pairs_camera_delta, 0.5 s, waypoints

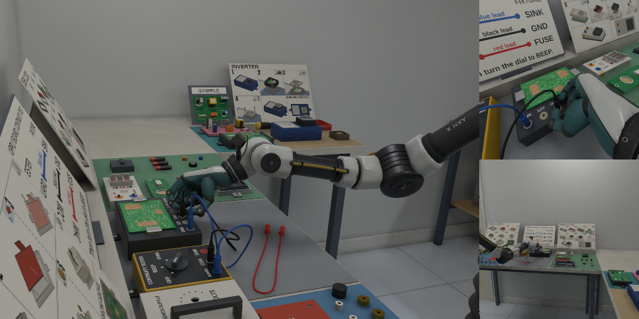R -127 119 1045, -39 84 -37, -90 -25 37, 10, tips 19 28 107, 18 62 108, 7 44 64, -10 43 57, -22 41 52. Base. Camera 1328, 6 -95 -29

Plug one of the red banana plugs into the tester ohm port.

position x=+39 y=-35 z=+7 rotation rx=+16.2 ry=-3.9 rz=-4.6 grip=+1 thumb thumb_x=-2 thumb_y=+0 thumb_z=-1 index index_x=-1 index_y=+3 index_z=-1 middle middle_x=+0 middle_y=+0 middle_z=+9 ring ring_x=+0 ring_y=-2 ring_z=+7 little little_x=+0 little_y=-1 little_z=+6 | base forward=+0 left=+0 turn_left=+0.0
